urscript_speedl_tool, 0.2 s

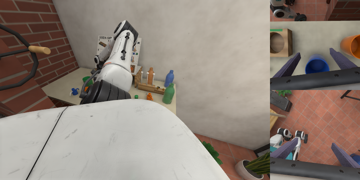R 257 234 -395, 0 100 0, 19 0 -98, 128. L -241 474 561, -4 98 -17, -98 0 19, 112. Base. Head 79 38. Camera 532, 0 62 78, 100 0 0

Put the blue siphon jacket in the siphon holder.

speedl(in_tool([0.000, 0.000, 0.000, 0.00, 0.00, 0.00]), a=5) # right
rq_move(0) # right
speedl(in_tool([-0.025, -0.001, -0.004, 0.00, 0.00, 0.00]), a=5) # left
rq_move(33) # left
set_base([0.000, 0.000, 0.00])
set_head([0.00, 0.00])
